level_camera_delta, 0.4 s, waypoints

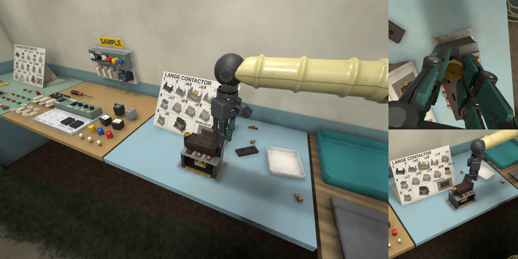R 99 389 477, 0 100 0, -84 0 -54, 21. Base. Camera 579, 0 60 80, 100 0 0

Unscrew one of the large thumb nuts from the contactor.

R520488491500587500496 B500500500
